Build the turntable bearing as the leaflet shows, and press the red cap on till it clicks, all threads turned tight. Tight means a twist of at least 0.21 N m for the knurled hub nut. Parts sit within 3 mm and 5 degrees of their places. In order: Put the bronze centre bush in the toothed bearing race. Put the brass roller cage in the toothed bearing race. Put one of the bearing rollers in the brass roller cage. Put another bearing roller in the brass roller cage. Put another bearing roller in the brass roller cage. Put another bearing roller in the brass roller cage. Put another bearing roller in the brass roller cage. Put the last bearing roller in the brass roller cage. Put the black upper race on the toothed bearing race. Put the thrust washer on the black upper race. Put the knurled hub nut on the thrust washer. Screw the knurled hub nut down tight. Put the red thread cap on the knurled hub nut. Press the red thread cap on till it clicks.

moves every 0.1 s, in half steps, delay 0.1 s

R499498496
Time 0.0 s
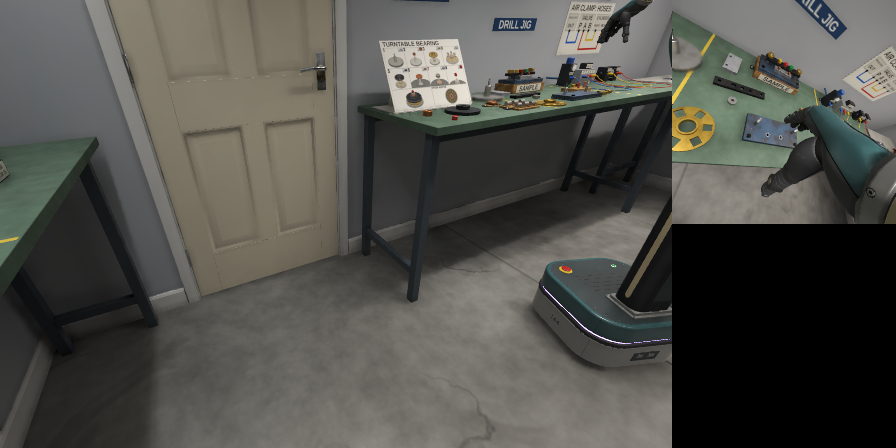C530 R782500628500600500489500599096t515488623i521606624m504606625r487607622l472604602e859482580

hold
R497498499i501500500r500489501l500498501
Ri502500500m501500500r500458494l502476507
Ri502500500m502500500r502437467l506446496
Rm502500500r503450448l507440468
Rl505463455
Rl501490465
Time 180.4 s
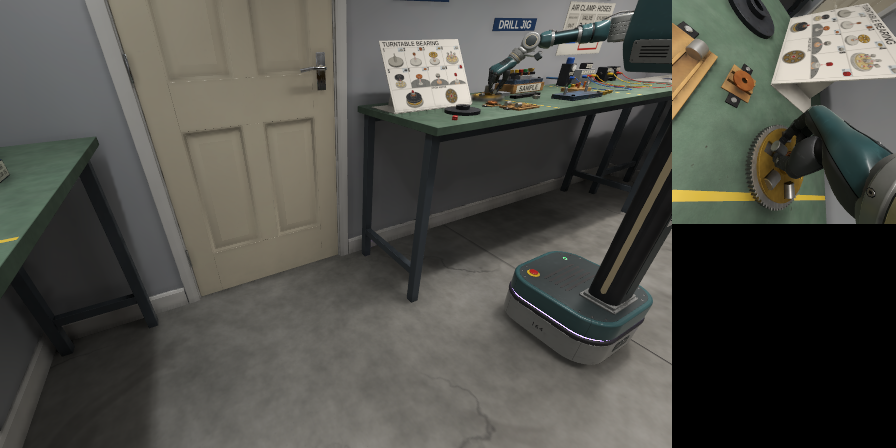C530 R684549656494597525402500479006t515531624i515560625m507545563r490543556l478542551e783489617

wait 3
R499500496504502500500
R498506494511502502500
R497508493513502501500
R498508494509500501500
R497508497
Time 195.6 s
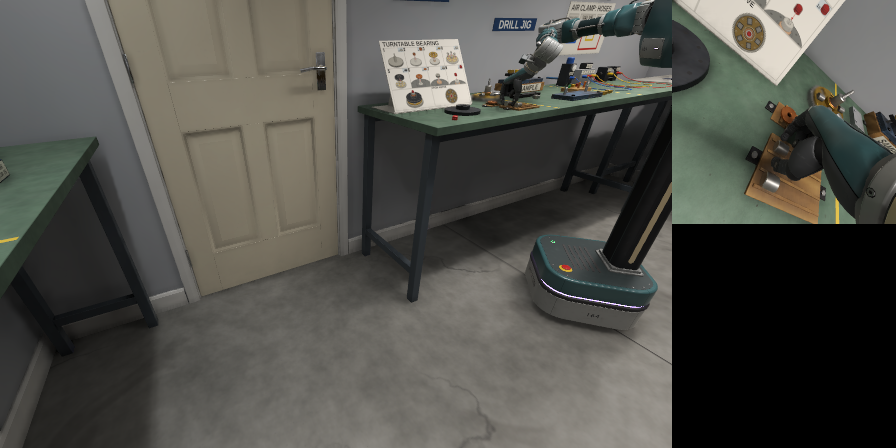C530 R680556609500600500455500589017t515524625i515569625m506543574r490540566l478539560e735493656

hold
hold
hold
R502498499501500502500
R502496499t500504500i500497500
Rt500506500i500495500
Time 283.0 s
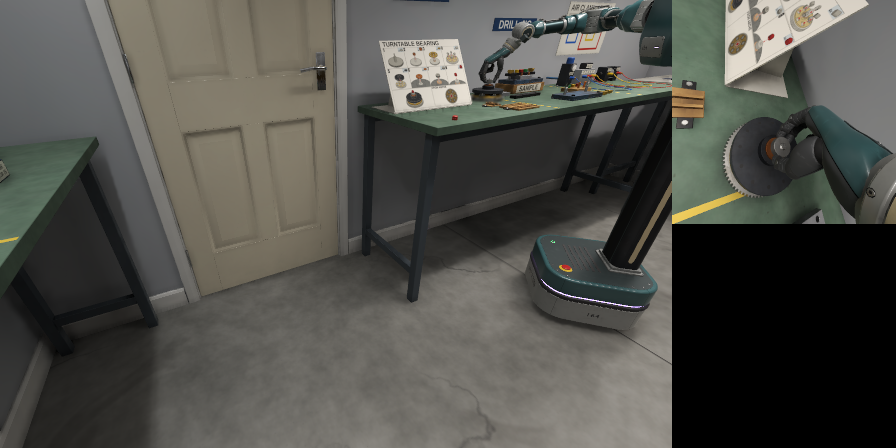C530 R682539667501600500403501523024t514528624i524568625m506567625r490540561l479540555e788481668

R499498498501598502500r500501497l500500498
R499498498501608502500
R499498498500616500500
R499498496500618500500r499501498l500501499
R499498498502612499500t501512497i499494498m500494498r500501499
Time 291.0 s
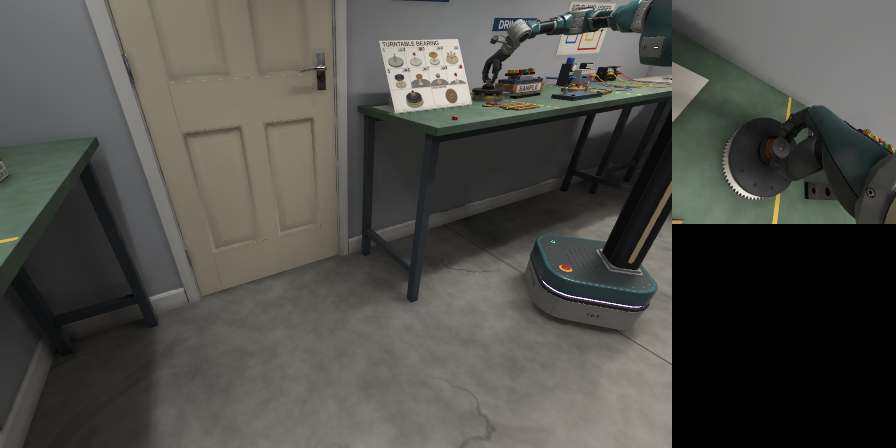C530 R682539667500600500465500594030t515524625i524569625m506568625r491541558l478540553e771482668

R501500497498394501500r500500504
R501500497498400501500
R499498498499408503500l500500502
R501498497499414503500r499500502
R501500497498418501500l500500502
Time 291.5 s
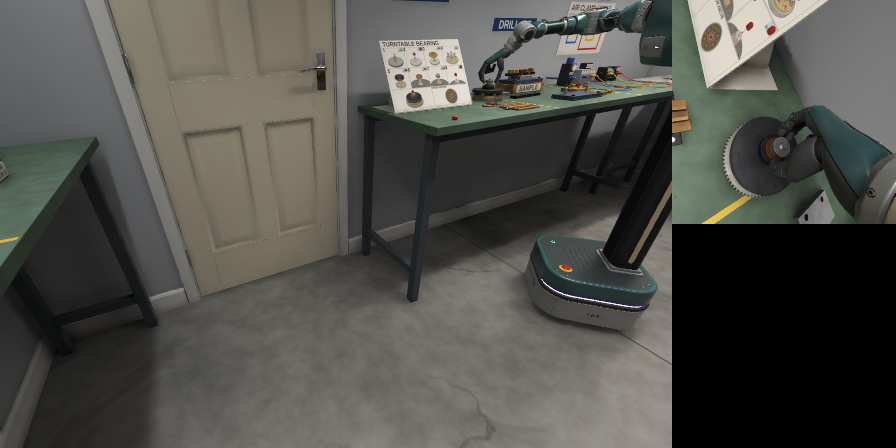C530 R682539667501600500404501529038t515520625i524573625m506573625r491541562l479539556e787482668

R500498500498418501500r500500502
R499496498499418503500r500500502l500500502
R500498496501412502500t500506500i500495500m500494500r500500503l500500502
R500498496501404502500t500511500m500490500e438498504
R500498496498422501500t500505500i500494500m500495500
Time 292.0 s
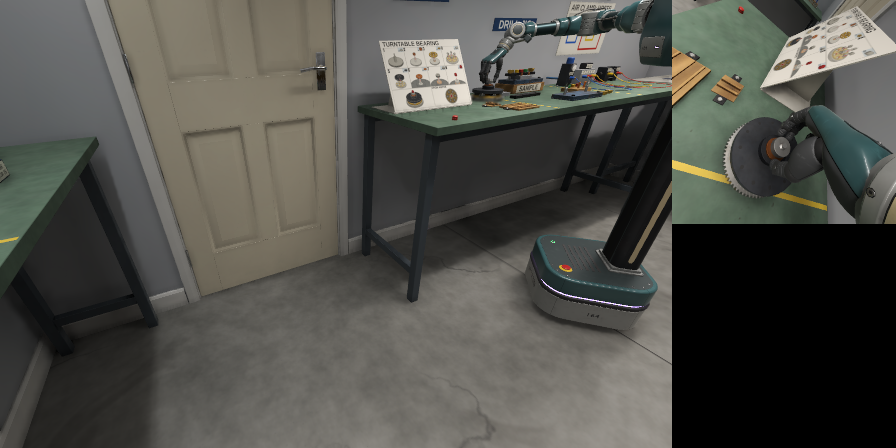C530 R682539668501600500409501458036t515521625i524572625m506572625r490541565l478539559e783483668

R501496497500492500500t500505500i500494500m500500499
R503498497502562499500t499502499i499499500m500498499
R505498496503590501500t500509498i499498499m500495499r500500499l501500499
R503498497501588502500t502513496i499495498m500492498r500500497l501500497
R501500497501584502500t502517495i499491497m500489496
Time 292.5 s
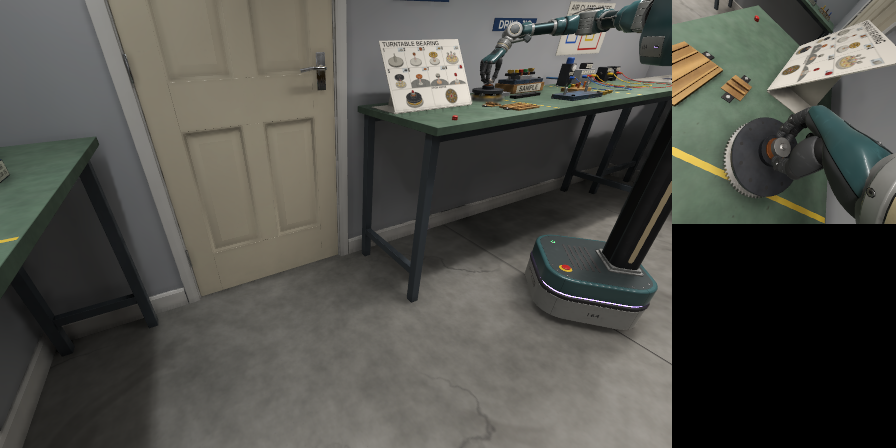C530 R682539667501600500407501462026t515527625i524568626m506568626r490541566l478539559e784482668

R501500497500582500500t502516496r500500497l501500497
R501498497500582500500t502515496r500500497l501501497
R501498497500584500500
R501498497503590501500r500500497l500500498
R499498498503598501500l500500498
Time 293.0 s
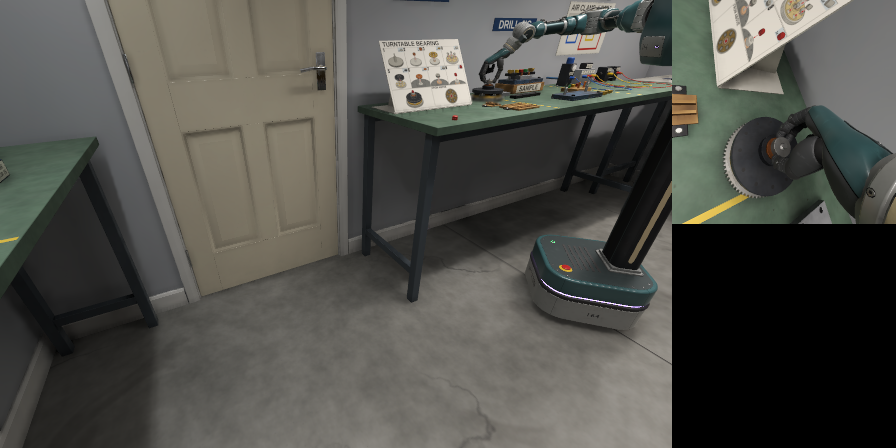C530 R682539667501600500406501533024t516528624i524567625m507567625r490541561l479540555e787482668

R499498498501606502500r500501497l500500498
R499498498501614502500
R499498498501618502500
R499498498502618499500t501514496i498494498m499491497r500501498l500501499
R501496497502584499500t501507499i499497500m500496499r500500499
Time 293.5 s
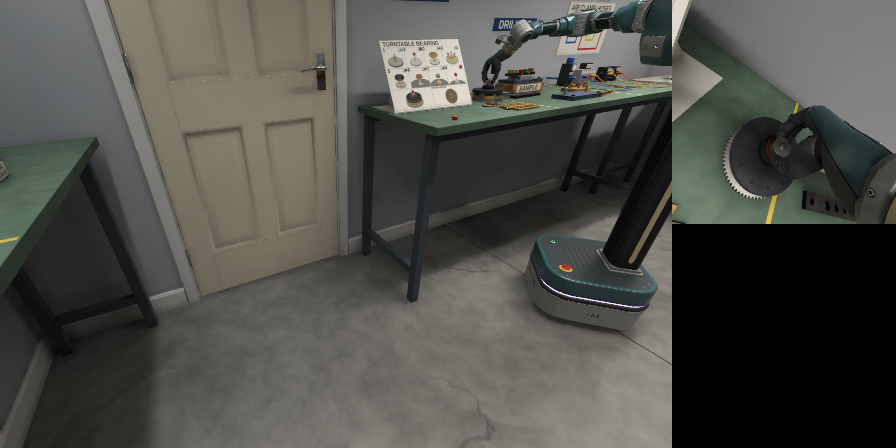C530 R682539667500600500470500595024t516527624i524567625m507567625r490541558l479540552e769484668

Rt500501500i500501500m500501500r500500501l500500501
R504496499500476500500t501499500i501501500m500501500l500499501
R502498499497426499500t501499500i501502500m500502500
R504500499499394498500t500499500i500503500m500502500
R504500499500382500500t500497500i500504500m500504500
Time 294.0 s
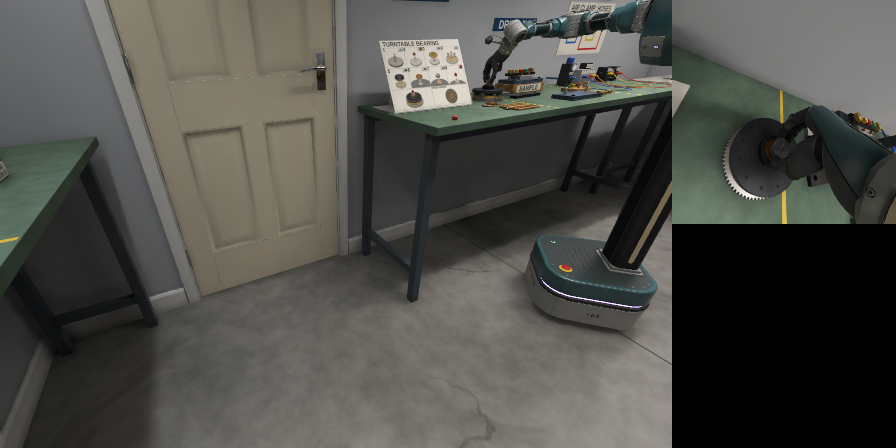C530 R682539667500600500484500599029t516525625i525568625m506568626r490541558l478540553e766485667

R501498497500384500500t499495500m500504500r500499503l500500503
R501498497498392501500i500502500r500498503
R499498496498400501500t499498499i499501500r500498504
R499498498499408503500i499501500r500499503l501500502
R500498500499414503500
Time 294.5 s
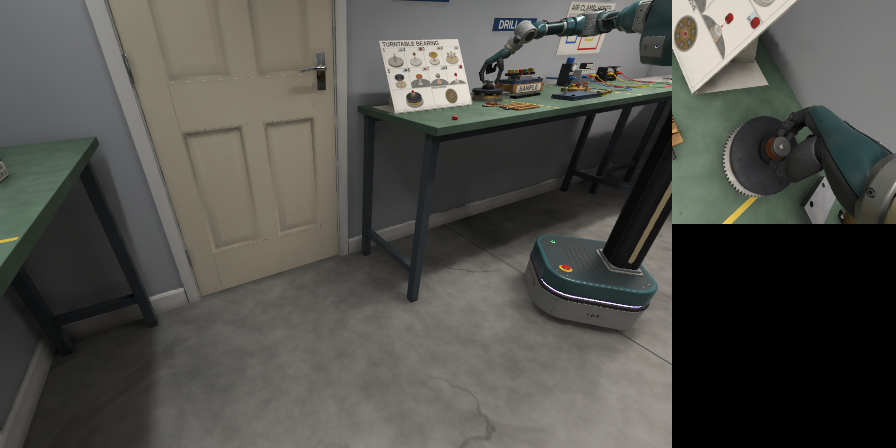C530 R682539667502600500410501544038t516520625i524572625m507573626r490540562l478539555e786484668

R502498499498418501500r500500502l500500502
R502498499498418501500l500500502
R501498497501418502500
R499498496501414502500t500505500i500495500m500494499r500501502l500500502
R500496496498406501500t500510500i500490500
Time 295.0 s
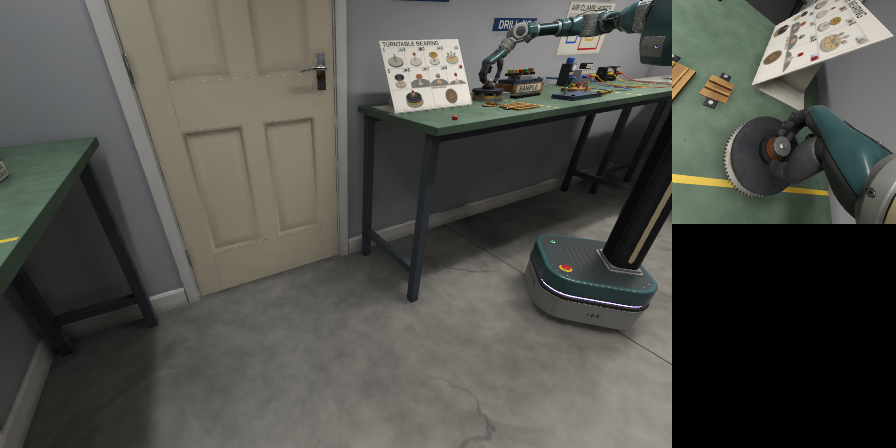C530 R682539668501600500404501473038t515520624i524573625m507573626r490539565l479539558e785484668

R500496496498422501500t500510501i500493501m500494500
R501498497500492500500t500502501i500501500m500501500e493480503
R503500497502560499500t500502499i500498499m500499500r500500499
R505498496503590501500t500509497i499495498m500496498r500500497l501500498
R503500497501588502500t501514496i499490498m499492498
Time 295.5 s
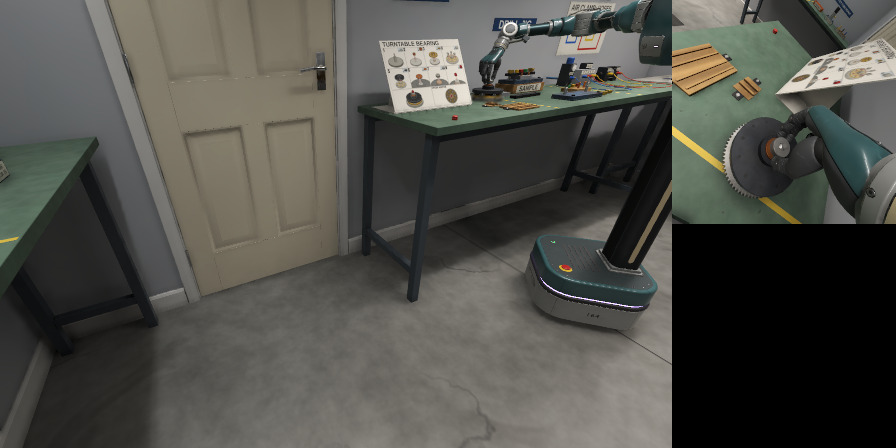C530 R682539668501600500415501448028t515526625i524569626m507569625r490540566l478539560e781483668

R500498500501584502500m499492497r500500497l501500497
R500498500501582502500t502513497i499490498m499491497r500500497
R501498497501582502500l500500498
R501498497500584500500t502514496m500492498r500500497l500500498
R501498497502590499500l500500498
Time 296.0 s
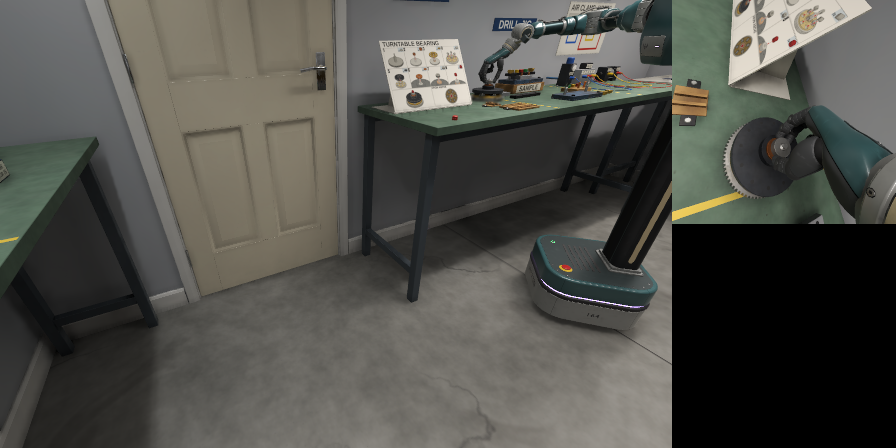C530 R682539667500600500402500519024t515527624i525566626m506567625r491540562l479539556e788482667

R500498500503598501500r499500497l500501498
R500498500501606502500
R501498497501612502500r500501498l500501498
R501498497500618500500
R501498497502618499500
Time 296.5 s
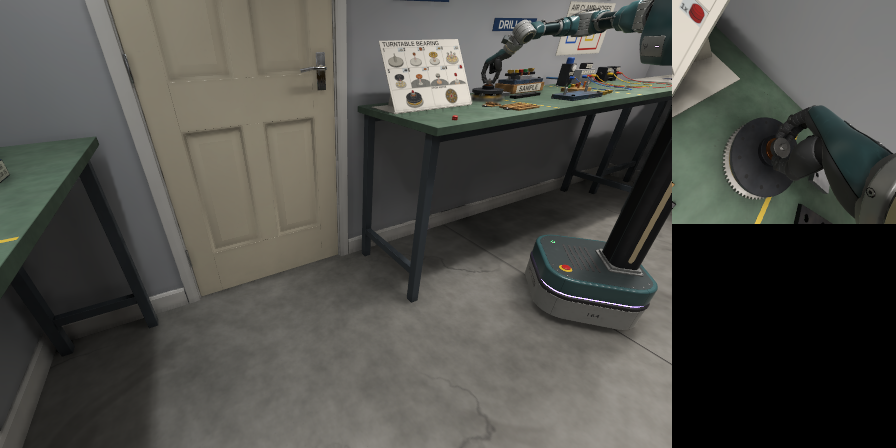C530 R682539667500600500451500587024t515527624i525566626m506566625r490540558l478541553e775484668

R501498497502586499500i498492498m500494498r499501499l500501499
R503498497502542499500
hold
Rt503515496r500502499l500500499
Rt502514497i498493498r500501499
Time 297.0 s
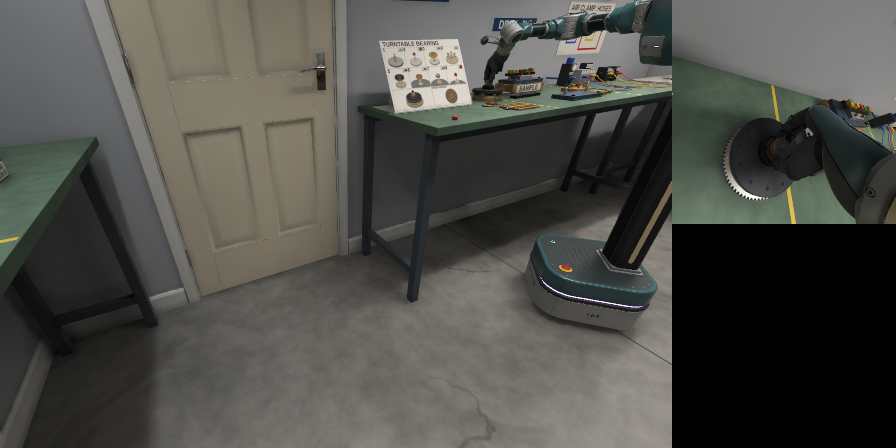C530 R682539667500600501509499600024t515527624i524566626m506566625r490541557l478542552e759487666

Rt501506499i499497499m500497499
R502498499499496498500t499500500i501500500m500501500r500499501l500500501
R502498499499466498500t500499500i500501500r500499501
R502498499498422501500t500498500i500502500m500502500
R504498499498392501500t500498500i500502500m500502500
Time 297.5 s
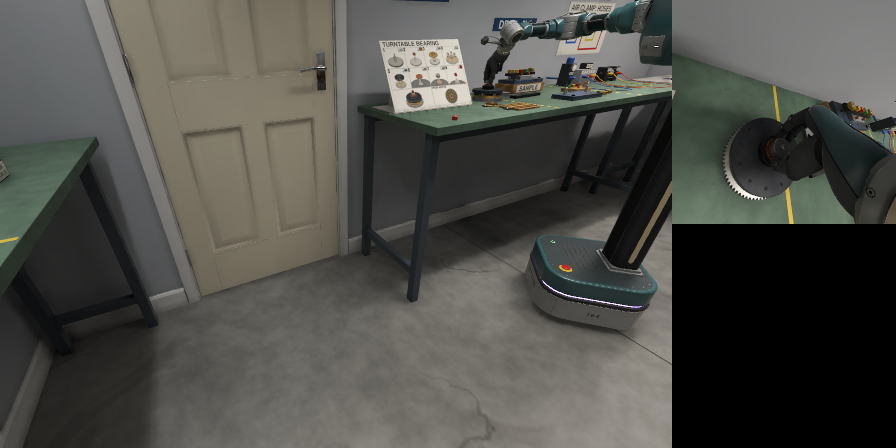C530 R681539667501600500500500600027t516525624i525567626m506568626r490542557l478542552e761486666

R504498499500382500500t499497500i500504500m500504500
R501498497500386500500t499495500i500506500m500505500r500500502l501498502
R500498496501392502500t499497500i499504500r500499506l501499503
R500498496499400503500t500499500l501498505
R501498497498408501500
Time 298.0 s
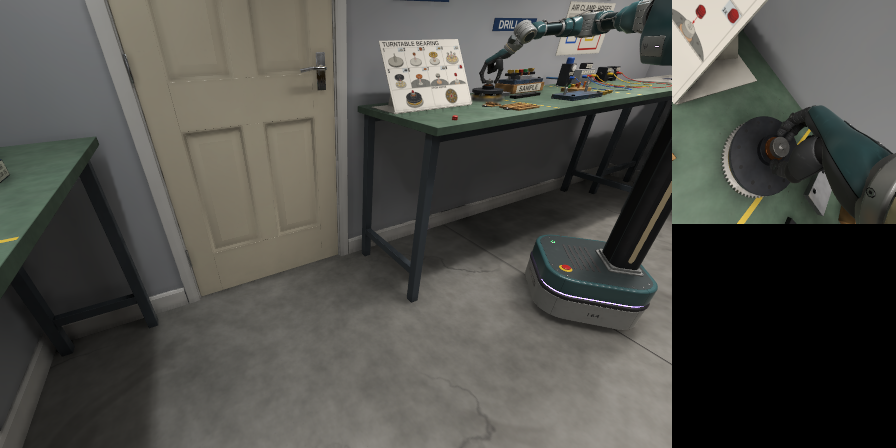C530 R682539667501600500419501558038t515520624i524573626m506573626r490541559l478540554e784484668

R499498498498414501500r500500502l500500503
R499498498499418503500r500500502l500500502
R499498498499418503500r500500502e491496504
R501496497501418502500r500500502l501500501
R499496498501412502500t500506500i500493500m500494500l501500501
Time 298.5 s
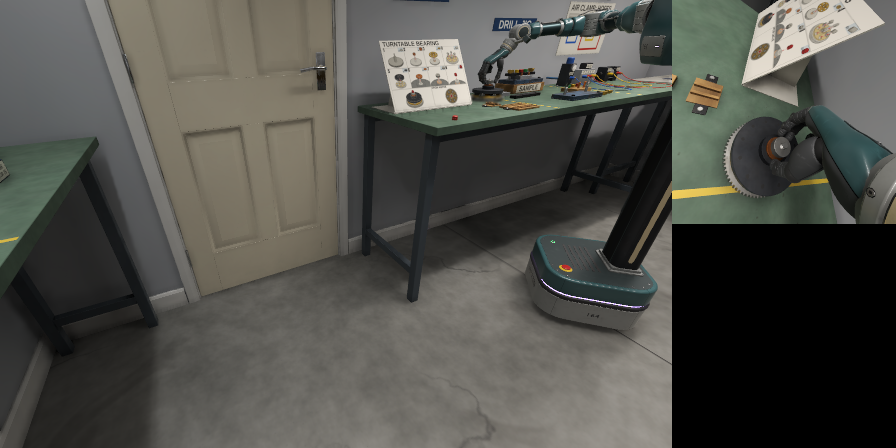C530 R682540668501600500401501487038t515520624i524573626m506574626r490540564l478539558e787484668

R500500496500402500500t500511500m500489500
R500498496498426501500t500505500i500493500m500494500
R500498496500500500500t500504500i500498499m500500499
R503498497500568500500t499506499i500496499m500498499
R505498496501592502500t500512497i499494498m500494498r500500498l500500498
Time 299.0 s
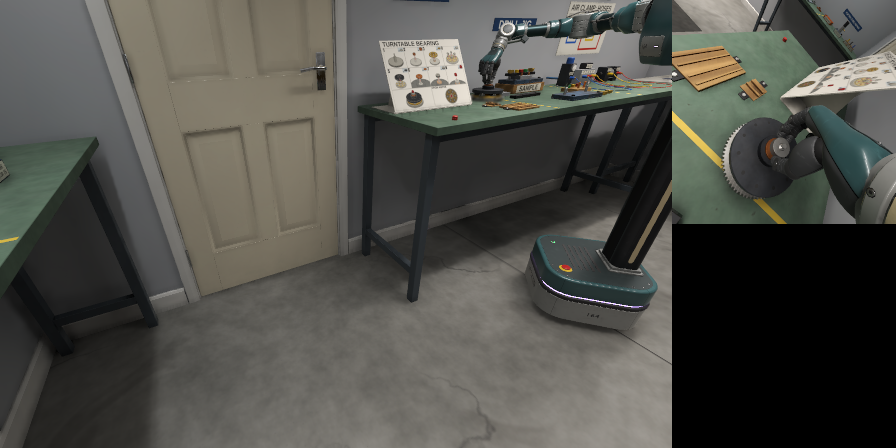C530 R681540668501600500422501437027t516525625i524567626m506567626r490540566l479539559e778485668

R503498497501588502500t502515496i499491498m500492498r500500497
R501498497502584499500t504515496i498490498m500490497l501500497
R501498497502582499500r500500497
R500498496501582502500m500491497r500500497l501501498
R500498496501584502500m500492497l500500498
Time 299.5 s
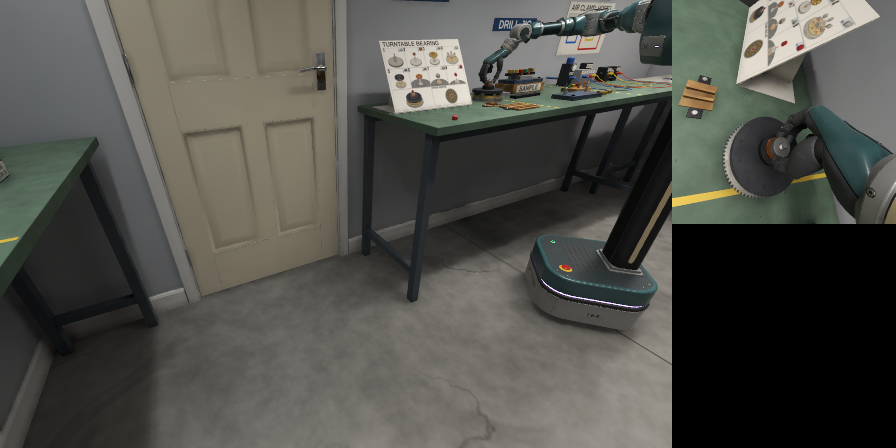C530 R682539668501600500400501508024t514527624i524567626m506566626r490540562l479539556e788483668

R500498496501592502500r500500497l500500498e467500504
R500498496502598499500
R500498496502606499500r500501497l500501498
R499498496502614499500
R499498498502618499500e395508493
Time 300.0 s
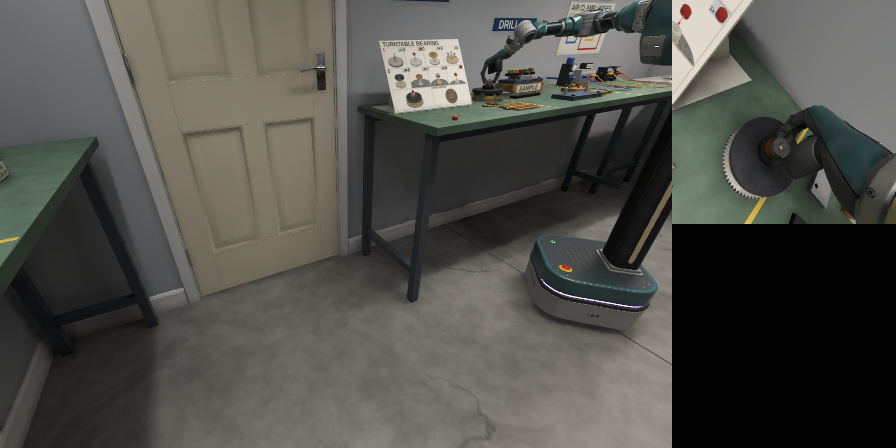C530 R682540667500600499437501578025t515527625i524567626m506566625r490540559l479540553e779484668

R499498498502614499500t503513497i499493498m500494498r500501499l500501499
R501496497502578499500t501505499i500498499m500498499r499500500l500500499
R501498497502528499500t501500500i500501500m500501500r500500501l500500501
R501498497499464498500t501499500i500502500m500501500
R501498497499416498500t501499500i500503500m500502500
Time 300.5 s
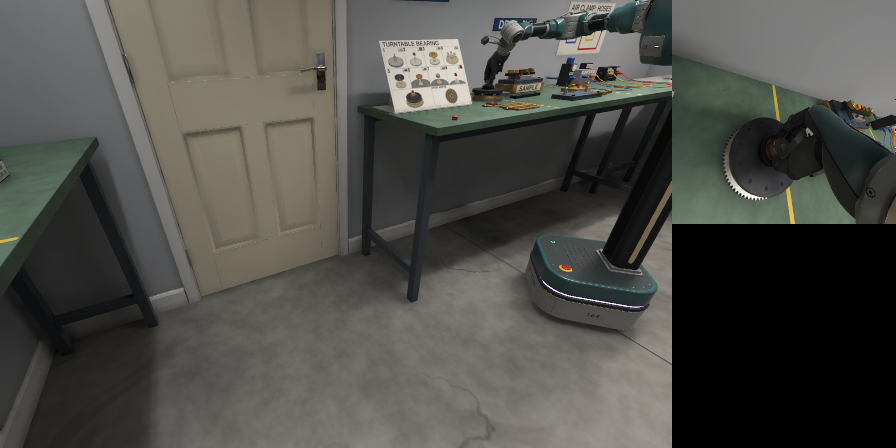C530 R682540667500600500507500600027t514525625i524567626m506567626r490541558l478541552e760486666

R504498499500390500500t501498500i500503500m500502500
R504498499500384500500t500496500i500505500m500505500r500499500l500499501
R501498497500388500500t500495500i500505500m500505500r500498503l501498503
R499498498500394500500t500497500i500503500
R501498497500402500500r500501504l501499503
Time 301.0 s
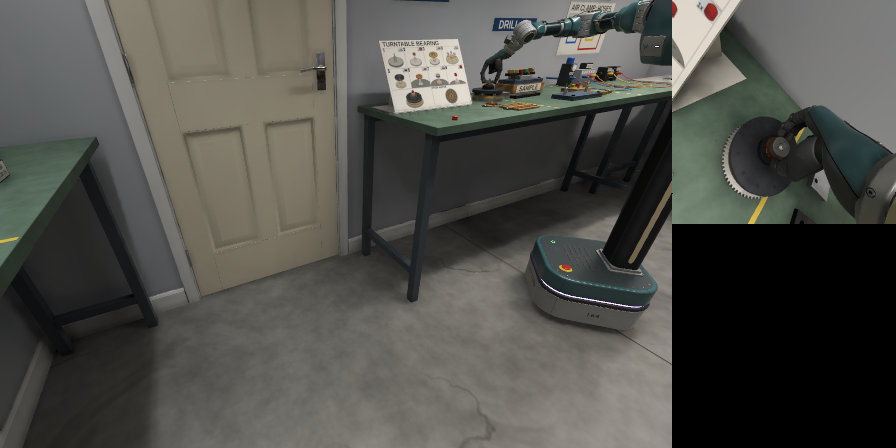C530 R682540667501600500422501563038t515520625i524574626m506573626r490540560l479539555e784484668

R501498497500410500500i500499500r500501504
R501498497498414501500l500500502
R499498498498418501500e498494501
R500498500499418503500r500500502l500500502
R501498497499418503500t500502500i500497500m500498500
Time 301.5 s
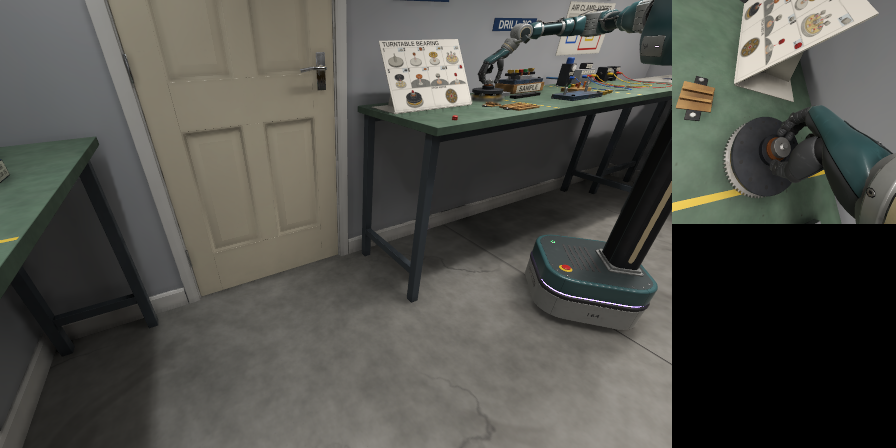C530 R682540667501600500400501498039t515520625i524573626m506574626r490540565l479539558e787483668

R501500497500410500500t500506500i500493500m500493500
R500498496500400500500t500506500m500494500e430510503
Rt500506500i500493500m500494500
R501496497500516500500t500505499i500499499m500499499
R506496498500578500500t500506499i499497499m500498499
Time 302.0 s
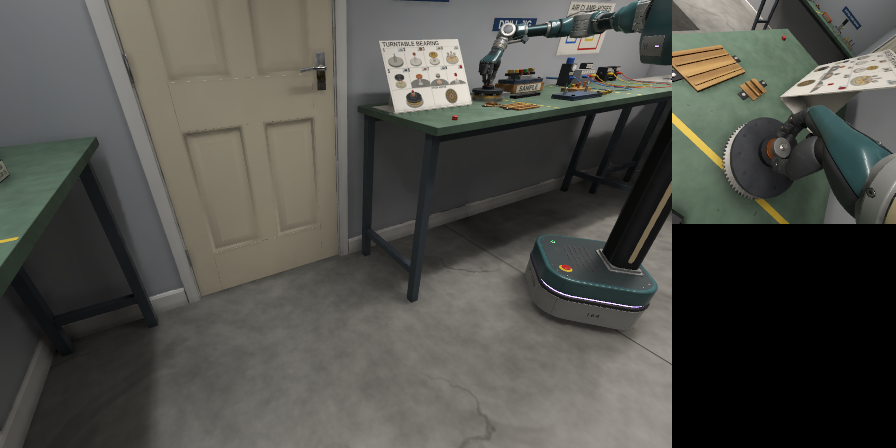C530 R681540668500600500426500432028t515524625i524567626m506567626r491540566l479538559e776485668

R505496496501594502500t501512497i499494498m500496498r500500498l500501498
R501498497503588501500t503515496i498489498m500491497r500500497l501500497
R499500498503582501500i498489497m499490496l501501497
R501498497501582502500r499500497l501501497
R501498497501582502500m500492497r499500497
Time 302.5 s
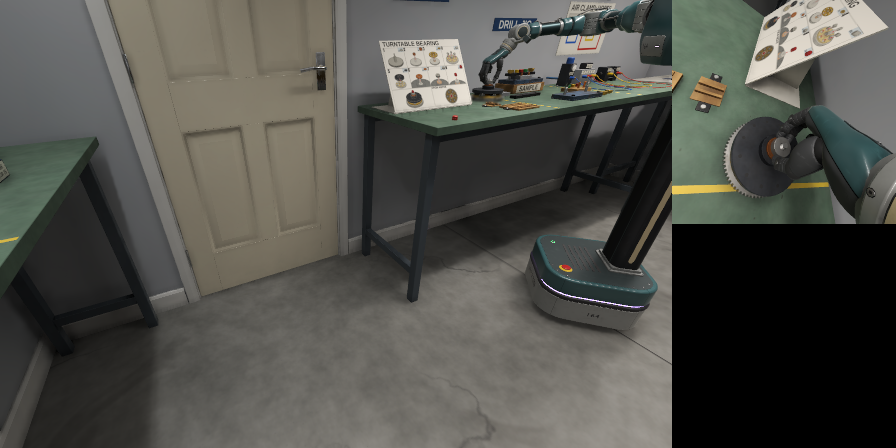C530 R682540667501600500400501496025t515527624i524567626m506567625r491540563l479539557e787483668

R501498497500586500500r500500497l500500498
R501498497501594502500r500500497l500500498
R501498497501600502500e444500504
R501498497501608502500i499491498r500501497l500501498
R499496498502614499500
